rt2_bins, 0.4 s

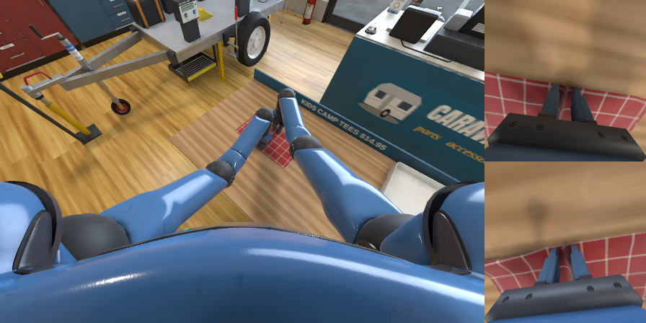R 692 -200 14, 1 0 -100, -69 -73 0, 25. L 576 -94 14, 1 0 -100, 68 73 0, 26. Base. Head 0 62. Camera 92 1 744, 47 0 -88, 0 -100 0

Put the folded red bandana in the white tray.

0 127 128 128 128 129 128 213 128 128 128 127 129 128 213 128 128 128 128 128
